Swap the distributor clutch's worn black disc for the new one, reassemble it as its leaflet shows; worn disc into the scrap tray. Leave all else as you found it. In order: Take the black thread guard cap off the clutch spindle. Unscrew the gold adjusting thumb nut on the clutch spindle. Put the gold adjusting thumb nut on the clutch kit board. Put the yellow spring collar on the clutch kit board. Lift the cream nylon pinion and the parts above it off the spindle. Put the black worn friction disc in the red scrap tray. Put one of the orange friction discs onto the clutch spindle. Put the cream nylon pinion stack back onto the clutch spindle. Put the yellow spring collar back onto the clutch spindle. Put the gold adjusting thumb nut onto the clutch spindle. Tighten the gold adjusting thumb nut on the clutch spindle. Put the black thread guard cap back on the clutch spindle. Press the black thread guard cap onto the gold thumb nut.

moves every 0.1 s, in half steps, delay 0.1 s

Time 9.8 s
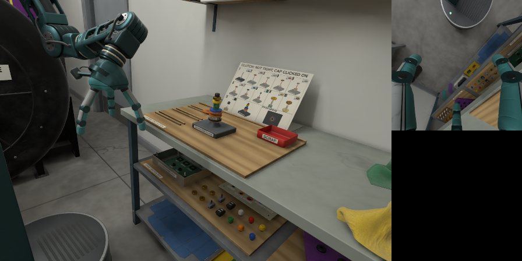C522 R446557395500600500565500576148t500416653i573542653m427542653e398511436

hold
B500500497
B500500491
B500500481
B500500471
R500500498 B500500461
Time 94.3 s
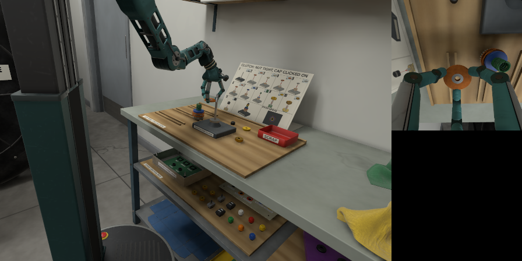C522 R521569533500600501402500482050t500468652i530517652m472516652e471523472

R508426414498504500500
R507434408
R508446400498504502500
R509458394498506500500
R509472392498506500500
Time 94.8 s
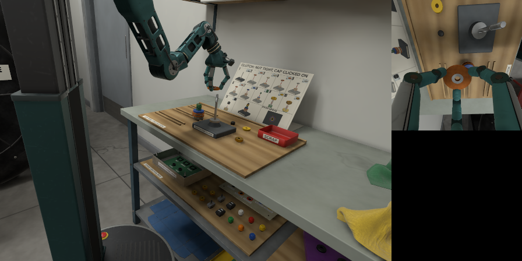C522 R523551509500600501401500485050t500468652i530517652m472516652e472530461

R507482394498506500500
R507492408m513493496
R506500429
R503512457498502500500
R502518482
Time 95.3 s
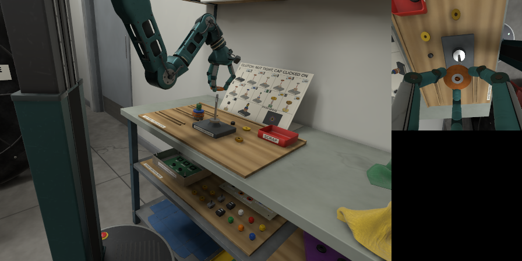C522 R524549486500600500401500489050t500468652i530517652m472516652e470534450

R502514496
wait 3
Ri486491495m514494496
Rm514494496
Rm514494496
Rm514494496
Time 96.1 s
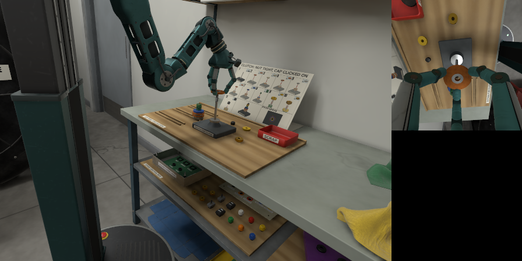C522 R525551485500600500401500489050t500468652i530517652m472516652e469535449

R500500500m514494495
R500504502m514494495
R500508504m514494495
R500508502m514494495
R500508502m514494495
R500506500m514494495
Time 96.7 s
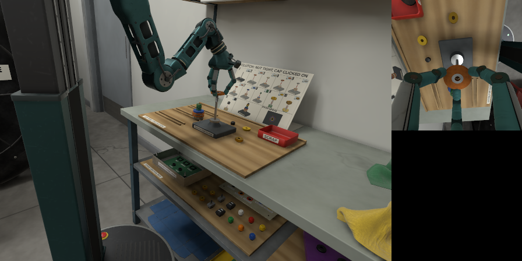C522 R525553486500600500401500489050t500468652i530517652m472516652e468535448

R498506500m514494495
R500504500m514494495
R500504500m514494495
Rm514494495
Rm514494495
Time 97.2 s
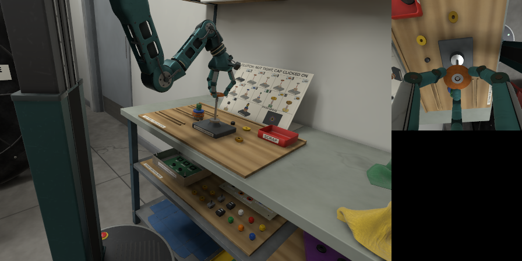C522 R525554486500600500401500489050t500468652i530517652m472516652e468535448

Ri485491494m514495495
Rm514495495
R500502500i486491495m514495496
R500510500m514495496
R500520500i486491495m514495496
R500540500i486491495m514494495
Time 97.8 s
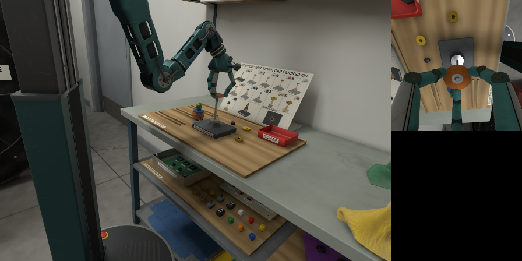C522 R525556486500600500401500489050t500468652i530517652m472516652e467536447

R500556498i486491495m514494495
R500568498i486491495m514494495
R500572500i486491495m514495496
R500568500i486491495m514495496
R500558500t500507498i489493497m511496497
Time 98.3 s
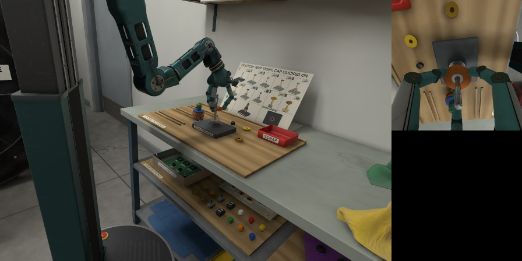C522 R525573486500600499401500489050t500468652i530517652m472516652e462538442

R500538500t500503499i496498499m504499499
R500522500t500499500i501500500m499500500
R500510500t500499500
Rt500498500i501501500m499501500
Rt500498500i502501500m498501500
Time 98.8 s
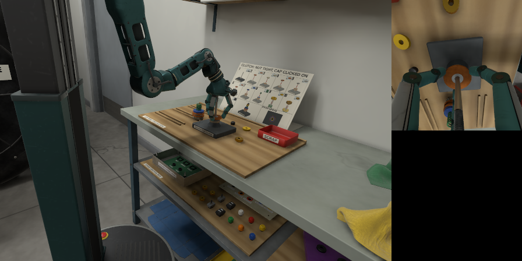C522 R525578486500600500401500489054t500466652i532518652m470517653e460538441

Rt500494500i505503500m494503500
Rt500491500i507504500m492505500
Ri505503500
hold
hold
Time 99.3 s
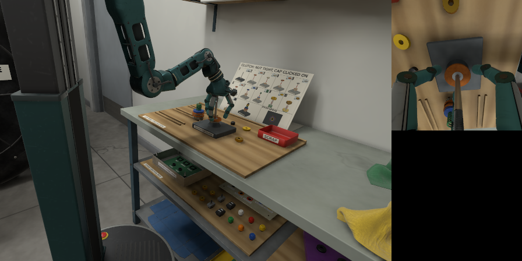C522 R525578486500600500401500489071t500456652i538522652m462522653e460538441

hold
R500488500
R500472500
R500444500
R500420500
R500402500
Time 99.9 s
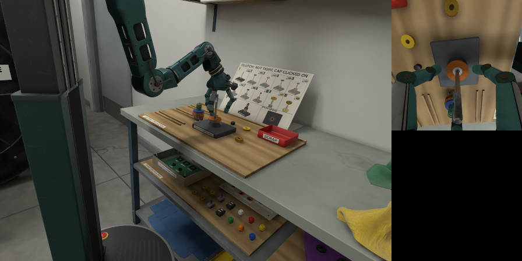C522 R524568486500600500401500489072t500456652i538522652m462522653e463538443

R500398500
R498412502
R495436511
R483466530500498502500
R472490550500496502500
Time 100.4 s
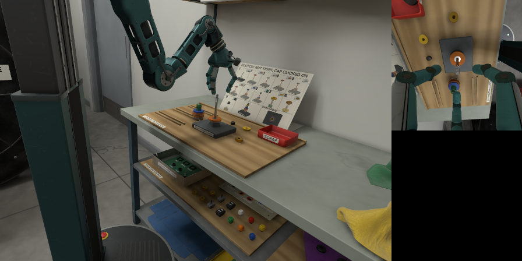C522 R523549488500600500401500489072t500456652i538522652m462522653e470534451

R458512571500494500500
R450528585500494500500
R448548587500494500500
R455564580
R463574563500496500500
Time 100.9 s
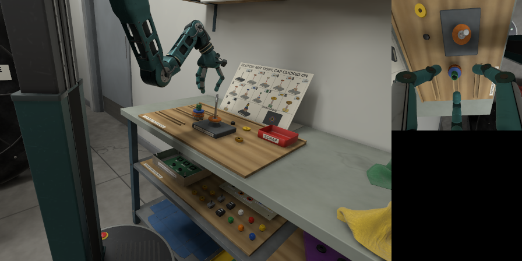C522 R511558509500600499401500484072t500456652i538522652m462522653e464533457

R473570546
R483556530502498500500
R490536517
R495518507
hold
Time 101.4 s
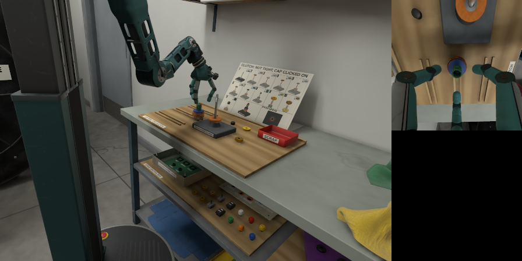C522 R507570516500600500401500483072t500456652i538522652m461522653e461534458

hold
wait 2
R502506498
R502514498
R500530498
R500542500
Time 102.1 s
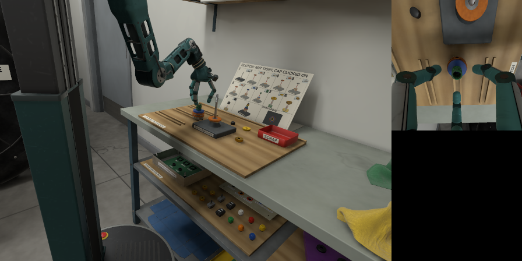C522 R507572516500600500402500483072t500456652i538522652m461522653e461534457

R500556500
R500562500
R500560498
R500552500t500502500i498499500m503499500
R500536500t500505500i496498500m505497500
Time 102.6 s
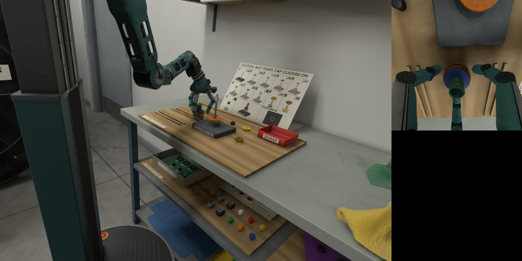C522 R507587516500600500402500483072t500456652i538522652m462522653e459535454

R500520500
R500508500t500505500i496498500m505497500
Rt500505500i496498500m505497500
Ri496497500m505497500
R500500500t500504500i496497500m505497500
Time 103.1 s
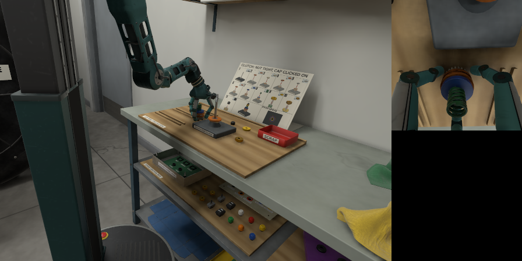C522 R507591516500600500402500483057t500464652i533519652m469518653e459535454

Rt500504500i496498500m505497500
Rt500504500i496498500m505497500
Rt500504500i496498500m500500499
Rt500499500i496497500m500500499
Rt500503499i496498499m506496498
Rt500507498i492495497m512493497
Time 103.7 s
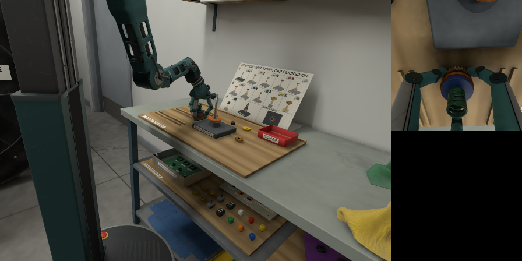C522 R507591516500600500401500483048t500468652i528516653m472516652e459535454

Rt500511497i488493495m516491495
R500498500
R500494500m514492495
R500484500
R502470498
R503446494
R507422487
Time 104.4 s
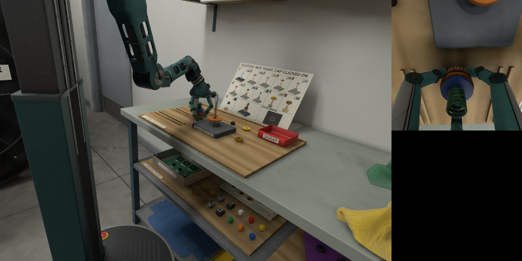C522 R507587515500600500401500483046t500469652i527516652m473516653e459535454

R512404480
R515396474500502502500
R520394465
R525400457500502500500
R534412444500504500500
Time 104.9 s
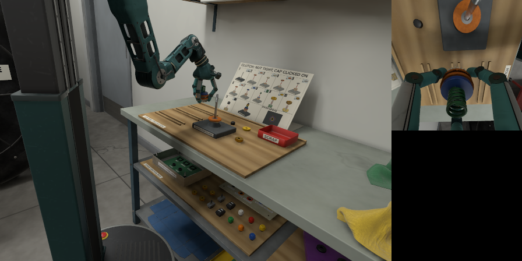C522 R511562509500600501401500484046t500469652i527516652m473516653e463534456

R540428431498504500500
R547448420498506500500
R547466418498506500500
R538484431
R526498451500502500500
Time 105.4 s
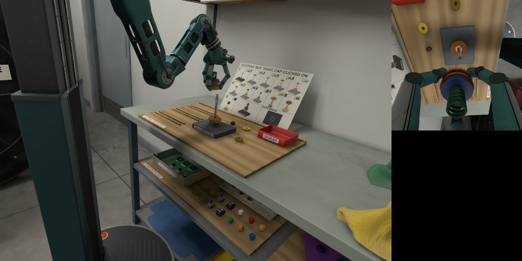C522 R522548490500600500401500488046t500469652i527516652m473516653e470534452

R515510474500502500500
R505516489
R502512498
R500504500
hold
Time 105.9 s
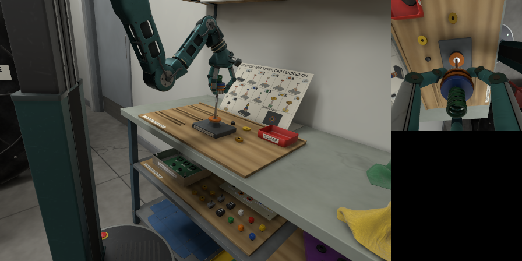C522 R525551485499600500401499489046t500469652i527516652m473516653e469535449

hold
hold
R500500500
R498502500
R498504500
R500504500
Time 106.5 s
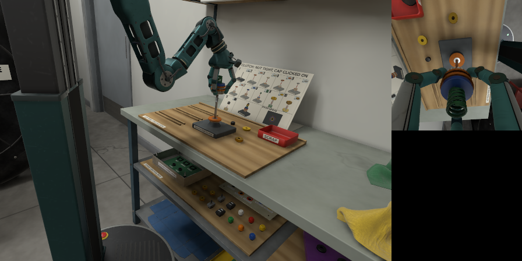C522 R524551485499600500401499489046t500469652i527516652m473516653e469535448

R500504500m513491495
R500504500m513491495
R500504500m513491495
R500504500m513491495
Rm513491495
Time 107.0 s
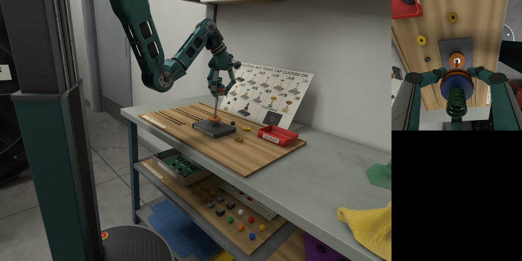C522 R525553485499600500401499489046t500469652i527516652m473516653e468535448

Rm513491495
Rm513491495
Rm513491495
Ri488494495m513491495
R500502498m513491495
R500512498m513491495
R498530500m513491495
R498548500m513491495
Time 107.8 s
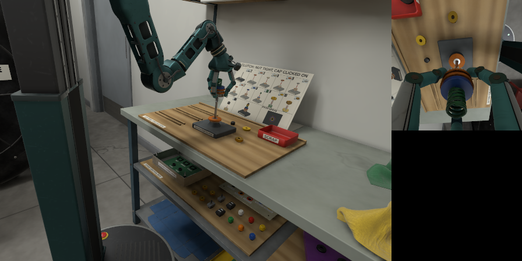C522 R525555485499600500401500489046t500469652i527516652m473516653e467536447

R500562500m512491495
R500570500m512491495
R500568498m512491495
R498562498m512491495
R500546500m512491495
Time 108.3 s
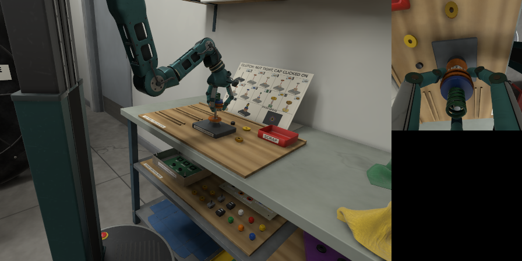C522 R524572485499600500401499489046t500469652i527516652m473516653e461538441

R500530500m512491495
R500514500i488494496m512490495
Ri488494496m512490495
Rm512490495
Rm512490495
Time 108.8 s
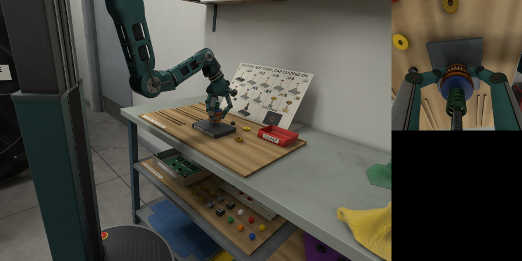C522 R524578485499600500401499489046t500469652i527516652m473516653e460539440

Rm512490495
R500500500t500507498i491495497m509492497
Rt500495502i504503503m496500503
Rt500470505i525515505m475514505
Rt500455502i533519503m466520502
Rt500460498i538522497m465520498
Rt500477496i526515495m474515495
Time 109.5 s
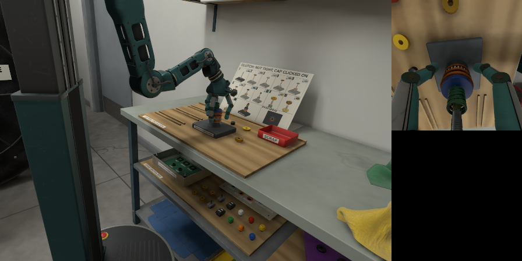C522 R524578485500600500401500489109t500433657i553531657m447530657e460539440

Rt500488497
Rt500495498
Rt500496499
Rt500497499m499501499
R500496498t500508500i497498500m503499499
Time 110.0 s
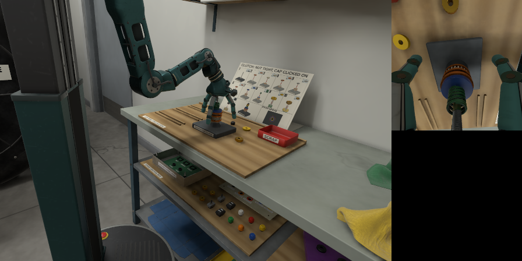C522 R524578485500600500401500489148t500415653i573542653m428542653e460539440

R500486498t500514500i492495500m508496500
R500470500i490494500m510494500
R500444502t500508500i491495500m510494500
R500422502t500505500i491495500m509495500
R500404500t500504500i491495500m509495500
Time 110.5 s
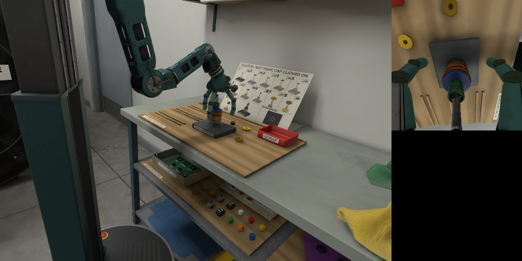C522 R524570485500600501401500489124t500430653i561535653m440535653e463538443

R500402500t500505500i491495500m509495500
R502414500t500506500i491495500m509495500
R510436501t500508500i491495500m509495500
R531464504t500508500i491495500m510494500
R554488510t500508500i490494500m510494500
